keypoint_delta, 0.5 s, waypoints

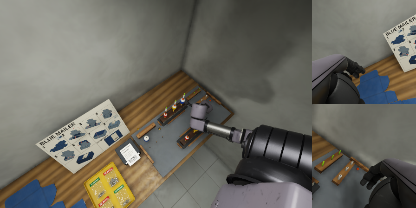R 283 828 424, 0 100 8, 74 -5 67, 54, tips 15 14 124, 24 82 125, 5 84 125, -11 40 66, -27 38 59. L -434 592 -174, 0 100 0, 81 0 -58, 96, tips 15 12 123, 26 -105 124, 5 -106 125, -16 -106 122, -40 -102 103. Base. Head -54 60. Camera 987, 0 87 50, 100 0 0

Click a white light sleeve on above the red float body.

R506520536527499517479501483t500511500i499485500m500485500r500500500l500500500 L500500500t500500500i500500500m500500500 B500500500
